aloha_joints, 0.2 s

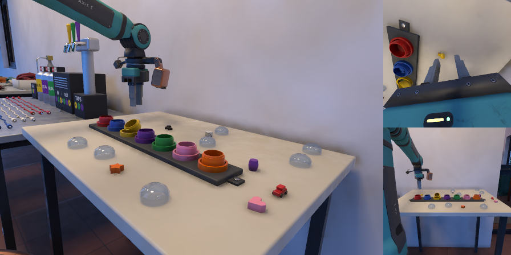R joints 8 -2 109 0 73 66, 621 -74 75, 0 0 -100, 96 28 0, 36. Camera 0 -680 191, 84 50 -23, 52 -86 4
[0.132, -0.034, 1.898, 0.002, 1.275, 1.157, 0.33]

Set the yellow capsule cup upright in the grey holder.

[0.136, -0.036, 1.906, 0.002, 1.270, 1.372, 0.33]
